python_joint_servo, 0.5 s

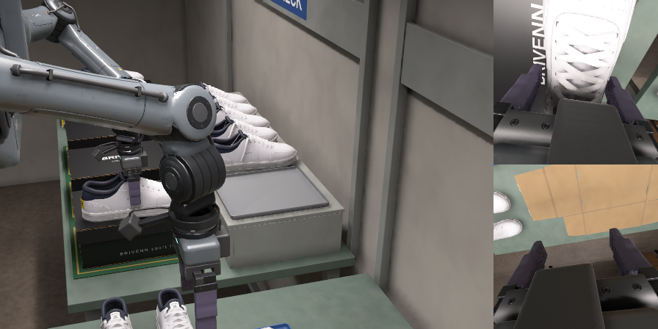R joints 2 117 -13 122 -66 17 122, 331 -489 434, 0 0 -100, 0 -100 0, 94. L joints 84 71 -124 114 -54 -17 129, 329 383 188, 0 0 -100, 1 -100 0, 94. Torso joints 682. Base. Camera 185 -1247 1004, 25 87 -42, 96 -28 0
right.servo_j([0.033, 2.039, -0.234, 2.124, -1.155, 0.296, 2.124])
right.gripper.move(0.094)
left.servo_j([1.470, 1.233, -2.158, 1.989, -0.943, -0.289, 2.255])
left.gripper.move(0.094)
torso.move(0.682)
base.move(0.000, 0.000, 0.000)

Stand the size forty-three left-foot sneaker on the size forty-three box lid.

left.servo_j([1.547, 1.299, -2.107, 2.074, -1.072, -0.262, 2.293])
